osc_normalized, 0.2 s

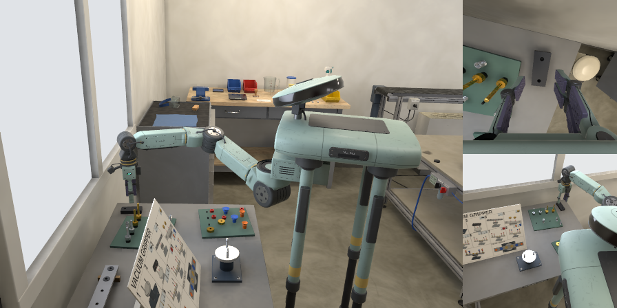R 818 12 80, -2 -2 -100, 44 -90 1, 55. Base. Camera 103 1377 860, 19 -91 -36, -97 -22 4

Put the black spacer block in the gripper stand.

[0.019, 0.000, -0.099, 0.016, -0.015, -0.120, 0.09, 0.000, 0.000, 0.000]
